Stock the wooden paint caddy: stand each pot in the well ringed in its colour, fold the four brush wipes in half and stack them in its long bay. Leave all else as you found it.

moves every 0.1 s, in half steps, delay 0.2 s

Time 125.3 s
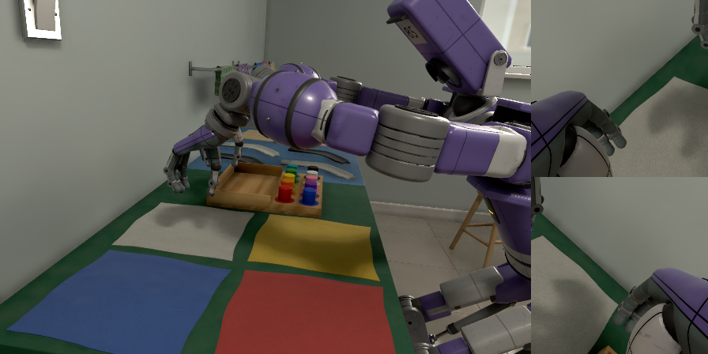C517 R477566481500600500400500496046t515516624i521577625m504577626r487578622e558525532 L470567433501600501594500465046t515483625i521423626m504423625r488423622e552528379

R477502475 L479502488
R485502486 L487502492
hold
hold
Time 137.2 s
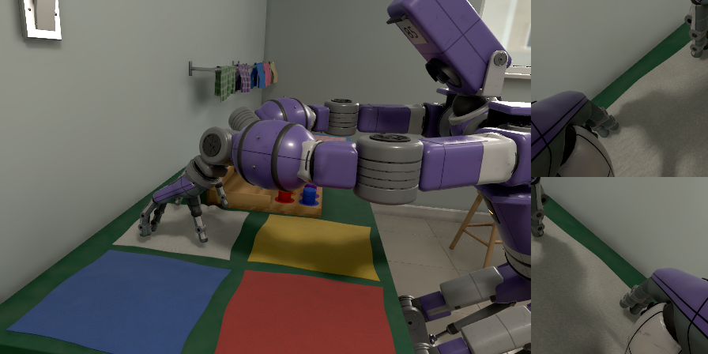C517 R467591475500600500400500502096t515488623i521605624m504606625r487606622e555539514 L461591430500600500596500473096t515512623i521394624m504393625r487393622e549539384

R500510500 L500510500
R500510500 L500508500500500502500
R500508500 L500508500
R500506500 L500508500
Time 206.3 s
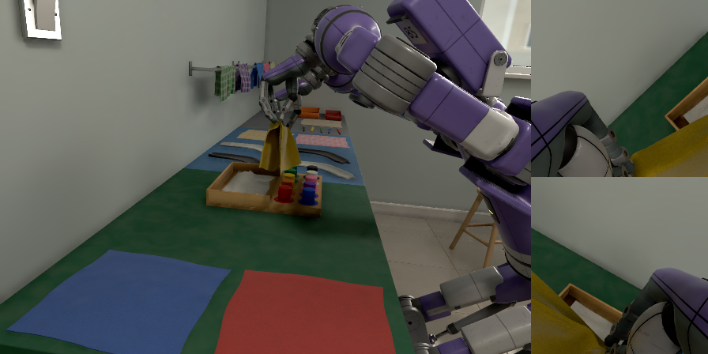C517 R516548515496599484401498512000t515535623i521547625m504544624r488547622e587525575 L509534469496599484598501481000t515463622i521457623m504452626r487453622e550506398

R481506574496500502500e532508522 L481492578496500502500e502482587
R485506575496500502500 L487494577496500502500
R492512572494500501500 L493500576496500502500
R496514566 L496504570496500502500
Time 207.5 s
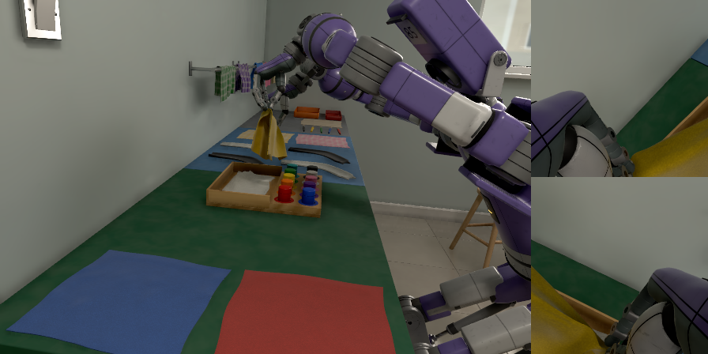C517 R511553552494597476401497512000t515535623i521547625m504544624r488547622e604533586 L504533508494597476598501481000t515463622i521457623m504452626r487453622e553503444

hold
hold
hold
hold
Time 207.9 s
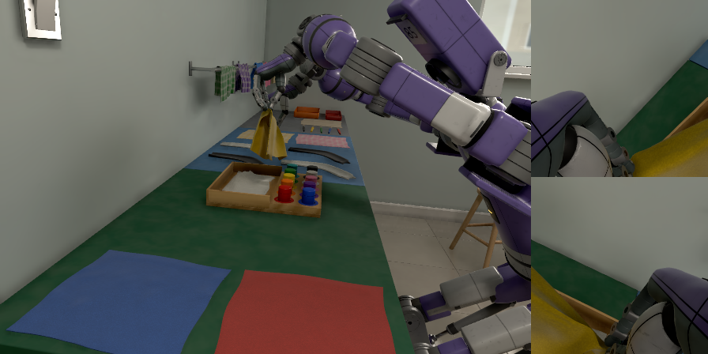C517 R511554553495597476401497512000t515535623i521547625m504544624r488547622e604533586 L504533509494597476598501481000t515463622i521457623m504452626r487453622e554504446

hold
hold
hold
R500508500 L500510500
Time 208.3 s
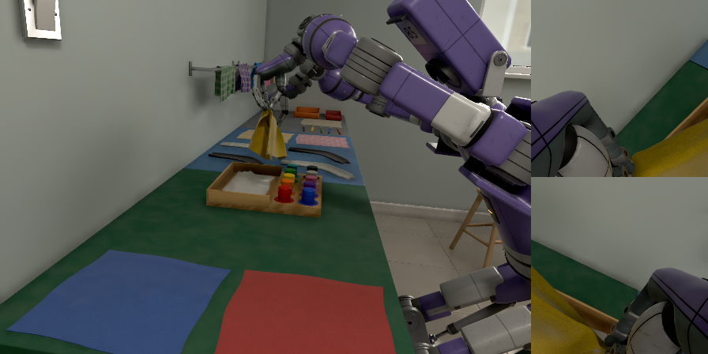C517 R511554553495597476401497512000t515535623i521547625m504544624r488547622e604533586 L504533509494597476598501481000t515463622i521457623m504452626r487453622e554504446

R500518500 L500520500
R500528500 L498526500e494506495
R500530500e508502503 L498528500e494504495
R500530500 L500530500
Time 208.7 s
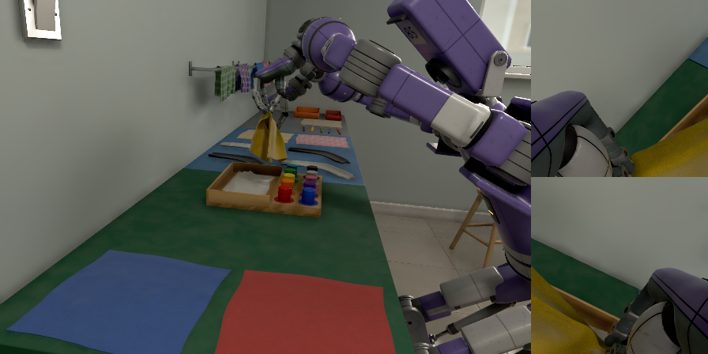C517 R511555553495597476401497512000t515535623i521547625m504544624r488547622e605534586 L504535509494597476598501481000t515463622i521457623m504452626r487453622e553505445

R502528500 L504532498
R506528499500498500500 L508532497500498500500
R508522497502496500500 L513526493502496498500
R511518495504494500500 L519522492502494498500
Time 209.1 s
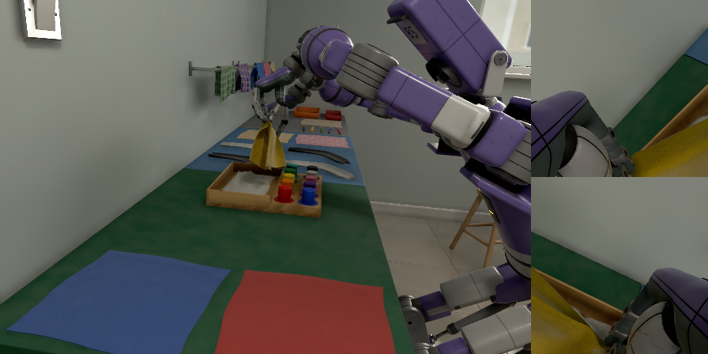C517 R511562553495597476401498512000t515535623i521547625m504544624r488547622e606535587 L505543509494597476598501481000t515463622i521457623m504452626r487453622e552506444

R513516495504494498500 L521522490504494498500
R507514495504492498500 L517522488504494500500
R499514492504492498500 L512522485504492500500
R489512487504490500500 L502524482504490498500
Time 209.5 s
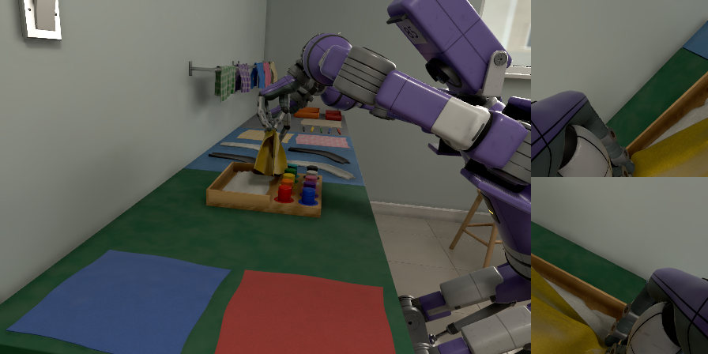C517 R513566552496597478400498508000t515535623i521547625m504544624r488547622e608536588 L508547508496598478599501485000t515463622i521457623m504452626r487453622e550508441

R480512484506488501500 L498526480506488499500
R474510483508486501500 L495526477506486499500
R474510483508488499500 L495524477506486499500
R476510485506488499500 L496524479506488499500
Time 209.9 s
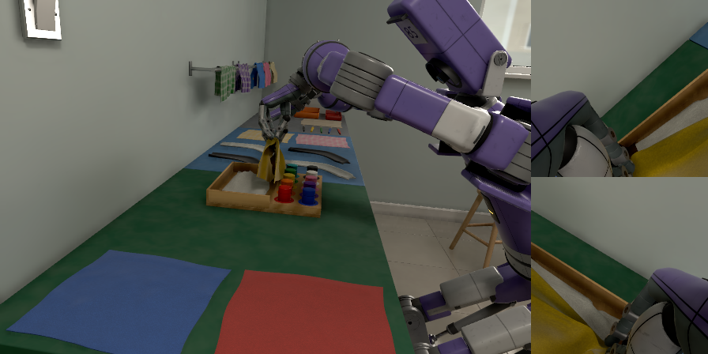C517 R511569550497598481400497500000t515535623i521547625m504544624r488547622e605537587 L509552504497598482600501492000t515463622i521457623m504452626r487453622e548511437

R476508485506488501500 L498524480508488501500
R480508486506486501500 L500522484506486501500e496506483
R483506486506486501500 L502518484506486501500e498500484
R485506488506488501500 L505518489506488501500e497502490
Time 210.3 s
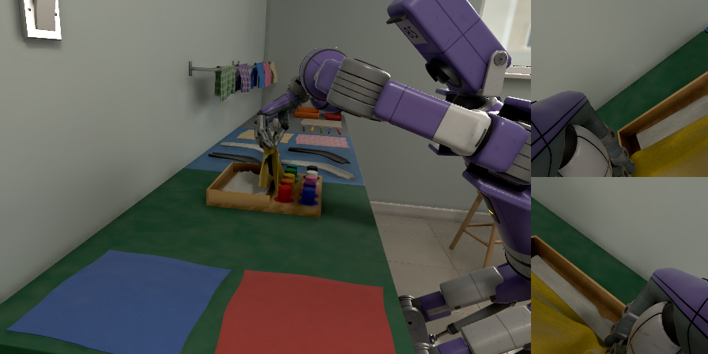C517 R506570547499599486400498491000t515535623i521547625m504544624r488547622e599537584 L508557500499599487600502501000t515463622i521457623m504452626r487453622e546514432

R487504490506490503500 L507516489506490501500e495508489
R489506491506490501500 L505514491504490500500
R491502493504492500500 L505510493504492500500
R494500495 L502506496
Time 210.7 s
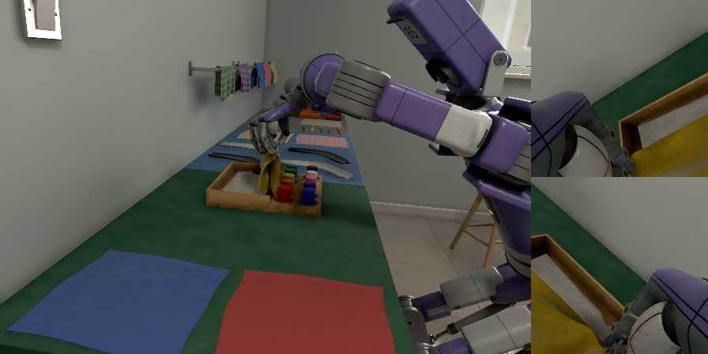C517 R503572544499600490402498482000t515536623i521547625m504544624r488547622e595538582 L509561498499600491599502510000t515463622i521457623m504452626r487453622e545514430

hold
hold
hold
hold
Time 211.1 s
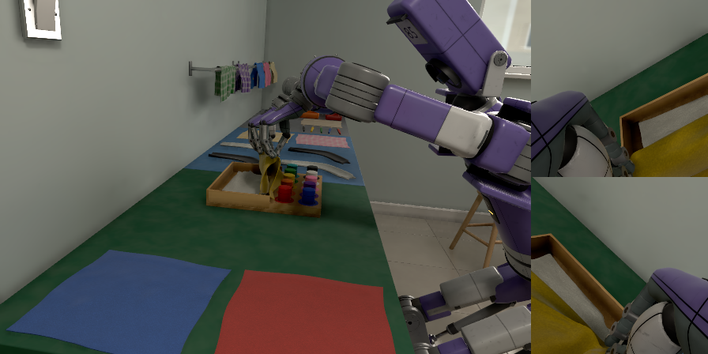C517 R502572544500600491402498480000t515536623i521547625m504544624r488547622e594538581 L510562497499600492599502513000t515463622i521457623m504452626r487453622e545515429

hold
hold
hold
hold
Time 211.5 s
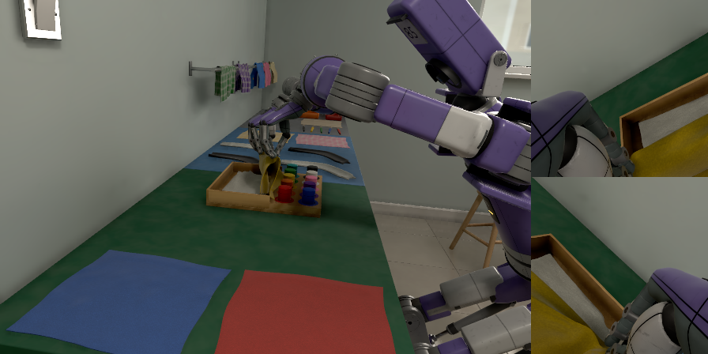C517 R502572544500600491402498480000t515536623i521547625m504544624r488547622e594538581 L510562497499600492599502513000t515463622i521457623m504452626r487453622e545515429

R496504502502502502500 L492504499500502500500
R494506501502504502500 L484508500502506502500
R490508501502508502500 L476510499502508504500
R488510503502510504500 L472510499502510504500
R486512502502510504500 L468512498502510504500
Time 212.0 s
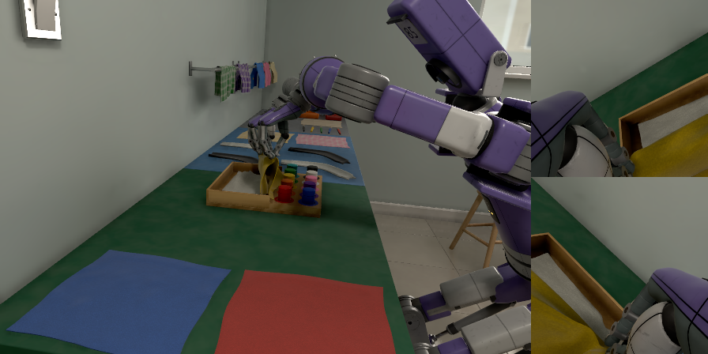C517 R501572544499600492402497481000t515536623i521547625m504544624r488547622e594538581 L508563497499600492599502511000t515463622i521457623m504452626r487453622e544516428

R486512502502510504500 L468514500502510504500
R486510502503512506500 L468514500504510504500
R486510502503512506500e496496498 L468514500503512506500
R486512502503512506500 L468514500503512506500
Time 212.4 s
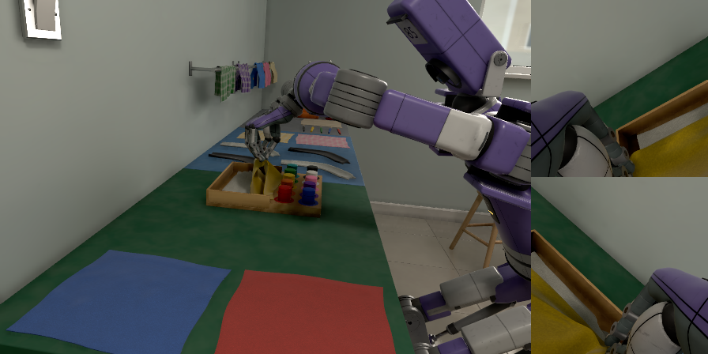C517 R499574544496600493401495487000t515536623i521547625m504544624r488547622e592539580 L503565497496600493600505505000t515463622i521457623m504452626r487453622e543518426

R486512502501510506500 L468516502503510506500
R488516503502510504500 L470518501501510506500
R488512503503510506500 L472518501501510506500
R488512501503510506500 L472522501503510506500
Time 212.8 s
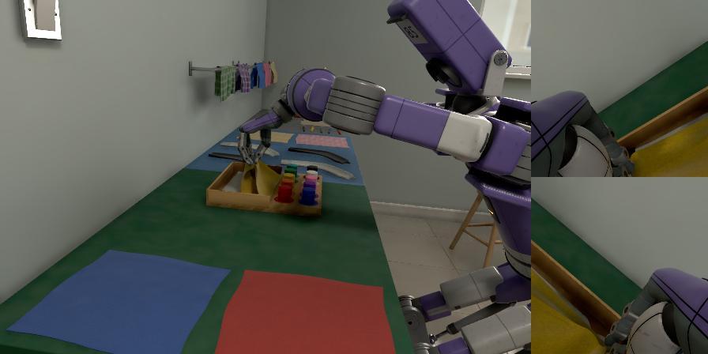C517 R495577545491599496401491496000t515536623i521547625m504544623r488547622e592539580 L495568497491600496600509496000t515463622i521457623m504452626r487453622e543521424

R488514501503508506500 L472524501503510506500e497514492
R488516501503508506500 L474522501503510506500e497512494
R488516501503508506500 L476522501503508506500e499510494
R490516501501510506500 L476524501503508506500e496518496
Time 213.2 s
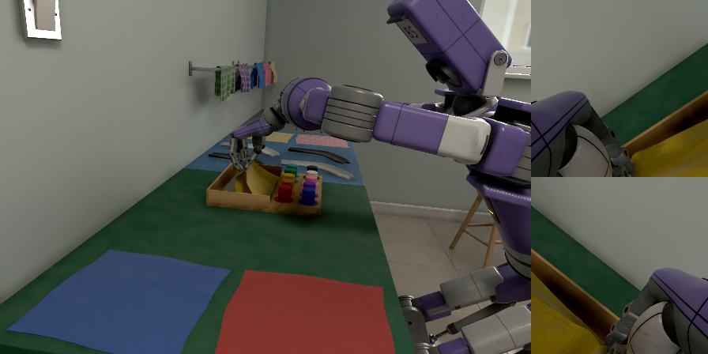C517 R492580545487599498401487503000t515536623i521547625m504544623r488547622e591540579 L489573498486599498599513489000t515463622i521457623m504452626r487453622e542525423

R490512503501510508500 L476522501503508506500e496520496
R492516501503508506500 L478526501503508506500e496520496
R492510501503506506500 L480522502503508506500
R494512499502506504500 L484522500501506506500
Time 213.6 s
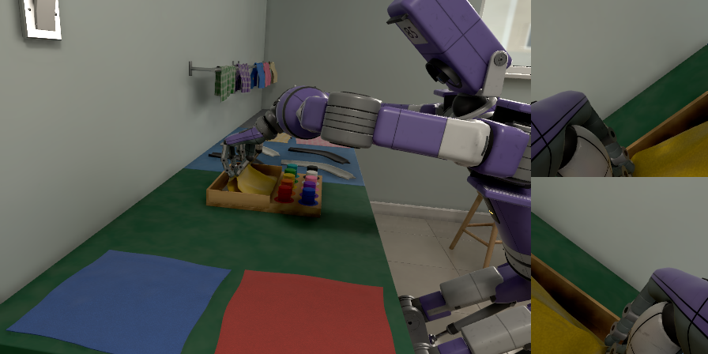C517 R490583546482598501402482509000t515536623i521547625m504543623r488547622e590543578 L484577498482598501597518484000t515463622i521457623m504452626r487453622e541528422

R494510501501506506500 L486520500501506506500
R496508502502506504500 L488518501502504504500
R498508500502504504500 L488516501502504504500
R498506500502504502500 L490512501502504504500
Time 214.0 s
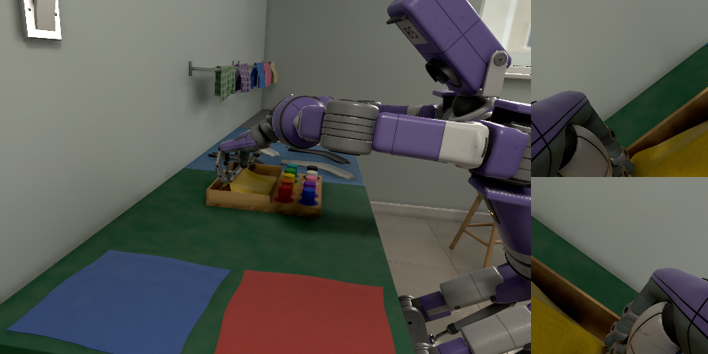C517 R488585546478598503403478513000t515536623i521547625m504543623r488547622e589544578 L480582498478598503595522479000t515463622i521457623m504452626r487453622e541531421

R498504500502504502500 L494510501
R498502500 L496506500
hold
hold
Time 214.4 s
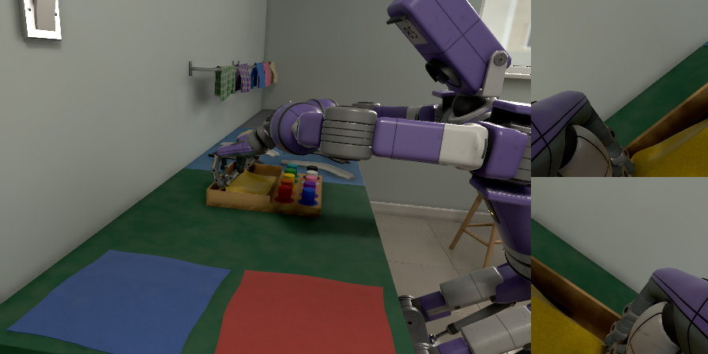C517 R488586546477597505404476516000t515536623i521547625m504543623r488547622e589545577 L478584499476597505594524477000t515463622i521457623m504452626r487453622e541533421

hold
R502500500t504534483i497480489m501495496r500503500 L502500500t505470485i498516491m501510494r500497500
R502498500t502515494i499499498m500510501r499512501 L502498500t502488495i500498499m500495498r500492500
R504496500t500490500i500521501m499525503r499523502 L504496500t501512502i502475504m500481501r498475501
R504494500t500481502i500527501m500527503r500522500 L504494500t501522503i502470502m501477501r500474500
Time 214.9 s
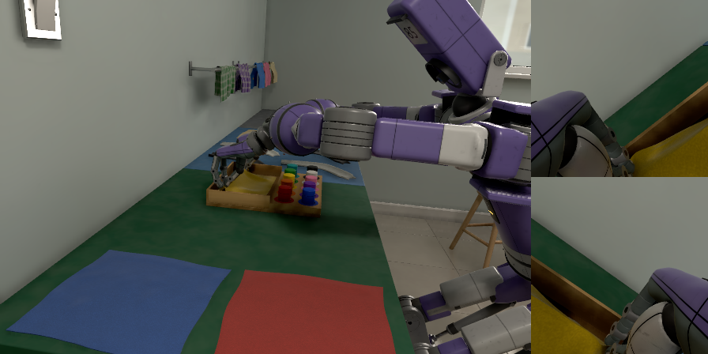C517 R488586546476597505404476516000t515536623i521547625m504543623r488547622e589545577 L478585499476597505594524477000t514462622i521456623m503452626r487453622e541533421

R504494500500500498500t500476503i500525500m500519501r501514499 L504494498500500498500t501524503i500476501m501478500r501482499
R504492500t500487501m500512499r501509498 L504492498t500513501i499488499m501487499r501491499
R504488498498500498500i500504500r500506499 L504488498500500498500
R504484498498500498500 L504482500500500498500r500498500
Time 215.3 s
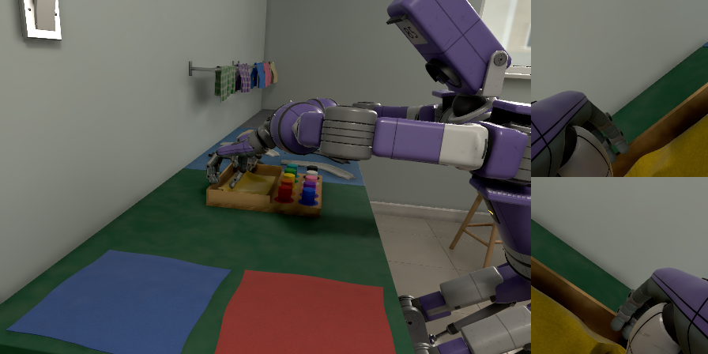C517 R489586546477597505404476516036t515521624i521573626m504571626r487571622e589545578 L479584499476597505594524477036t515479624i522428626m503429626r487426622e541533420

R504476498498500496500 L504476500498500496500
R502470500499500494500 L504470500499502494500
R502462500499500492500 L502462500499500492500
R502454498499500490500e491470495 L502454498497500490500e503470508
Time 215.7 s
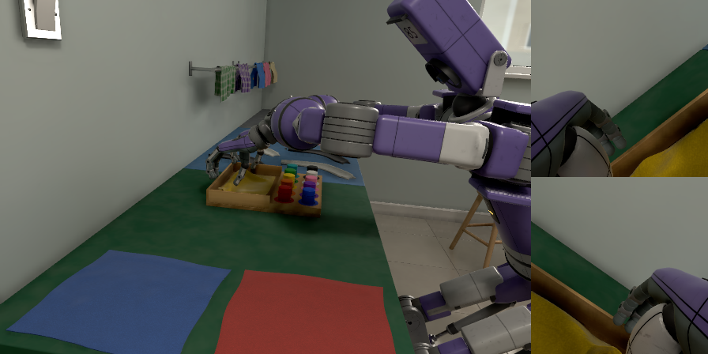C517 R490582546478598504404478516046t515516624i521577626m504577625r487577622e589543578 L480580498478597505595522477045t515484624i521424626m504423625r487423622e541531420

R502452498499500490500e491468495 L502452500497500490500e507466509
R502456500499500492500 L502454500499500492500
R502466500499500494500 L502464500499500494500
R500472500499500494500 L500472500499500494500
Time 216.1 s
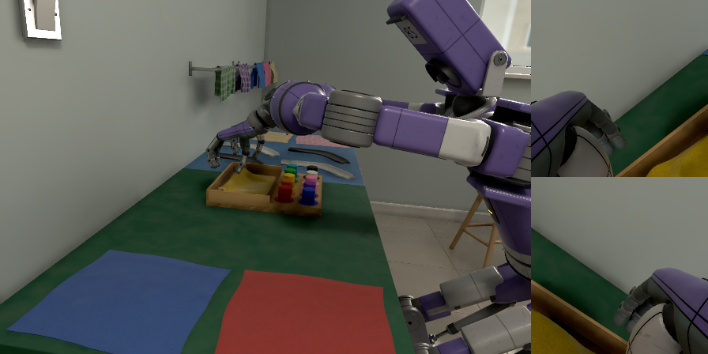C517 R490573546485599503403484516046t515516624i521577626m504577625r487577622e587538577 L481572498485599503596516476045t515484624i521424626m504423625r487423622e542525421

R500482500 L500484500
hold
hold
hold
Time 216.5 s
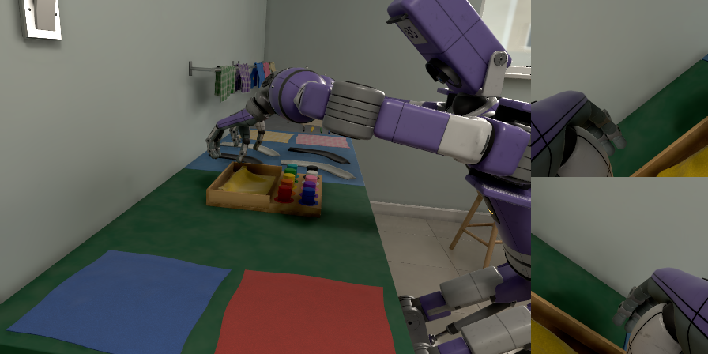C517 R491568546489599502402488516046t515516624i521577626m504577625r487577622e586535576 L481566498489599503596512476045t515484624i521424626m504423625r487423622e542523422

hold
hold
hold
L498500498
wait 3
R506510497498500496500
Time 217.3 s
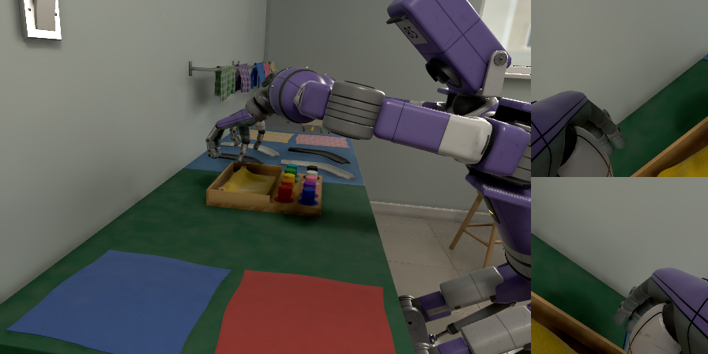C517 R491568546489599503402488516046t515516624i521577626m504577625r487577622e586535576 L481566498489599503596512476045t515484624i521424626m504423625r487423622e542523422

R515522494499498494500
R521534490497498490500
R525538491497500488500
R528542487498500486500
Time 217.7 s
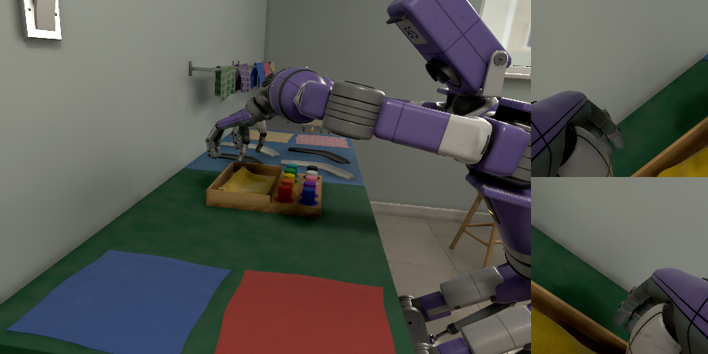C517 R493571545491600502402491515046t515516624i521577626m504577625r487577622e586536576 L481566498489599503596512476045t515484624i521424626m504423625r487423622e542523422

R528544487498498486500
R523542489497498488500
R519540492497500492500e504506502
R513536493498500496500
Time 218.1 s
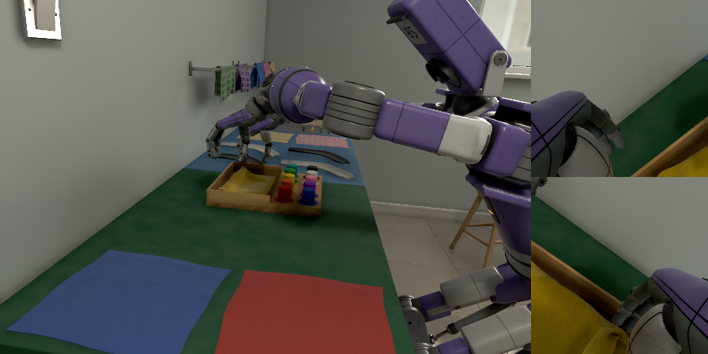C517 R498579542501600500401501515046t515516624i521577626m504577625r487577622e587539577 L481566498489599503596512476045t515484624i521424626m504423625r487423622e542523422

R507532495
R504528496
R502522498
R496514504
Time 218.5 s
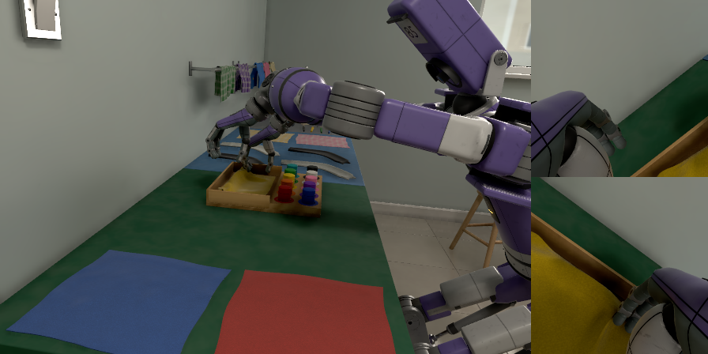C517 R501586541504600499401504515046t515516624i521577626m504577625r487577622e588540577 L481566498489599503596512476045t515484624i521424626m504423625r487423622e542523422

R487506509
R483502512
R483500512
R483500512
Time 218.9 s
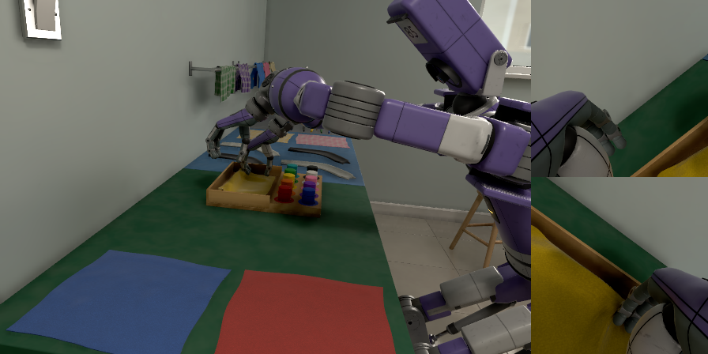C517 R500589542504600499401504515046t515516624i521577626m504577625r487577622e588542577 L481566498489599503596512476045t515484624i521424626m504423625r487423622e542523422

R483500512
R483500512
R485500510
R487500509
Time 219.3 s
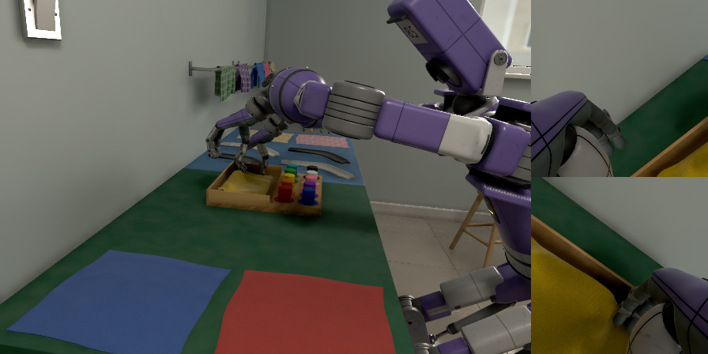C517 R496589544504600499401504515046t515516624i521577626m504577625r487577622e586542576 L481566498489599503596512476045t515484624i521424626m504423625r487423622e542523422

R487500507
R491490505
R498476502
R500460500
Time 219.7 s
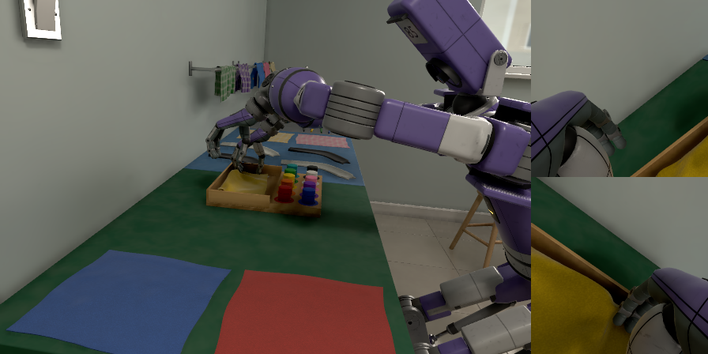C517 R493589546504600499401504515046t515516624i521577626m504577625r487577622e585542574 L481566498489599503596512476045t515484624i521424626m504423625r487423622e542523422

R500452500
R496446500502500504500e498474500
R494446499501500506500e504474502
R494450499501500508500
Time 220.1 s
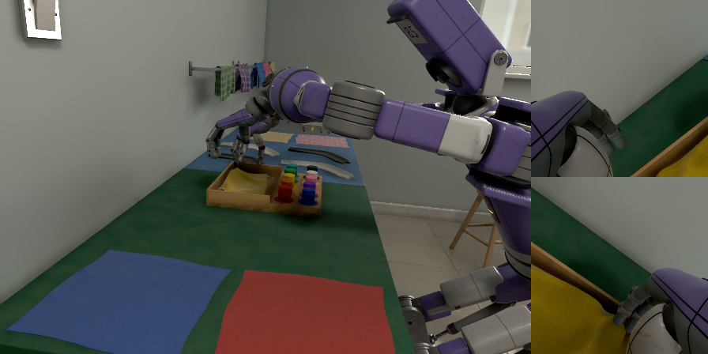C517 R493581546504600499401504515046t515516624i521577626m504577625r487577622e584540574 L481566498489599503596512476045t515484624i521424626m504423625r487423622e542523422

R492456501501500508500
R492464501501500508500
R494468499501500506500
R498482500502500504500
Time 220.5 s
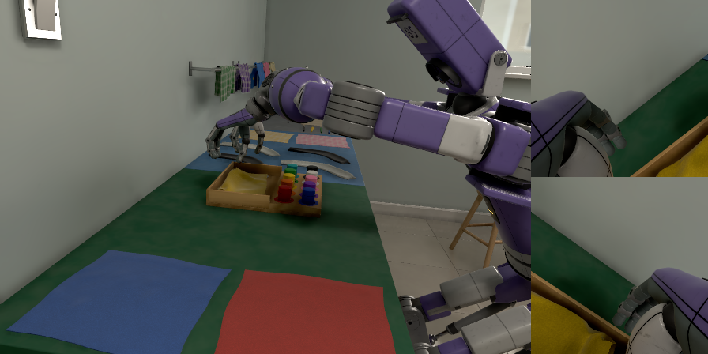C517 R491571546498600500401498515046t515516624i521577626m504577625r487577622e584536574 L481566498489599503596512476045t515484624i521424626m504423625r487423622e542523422

hold
hold
hold
B500501500
B500504500
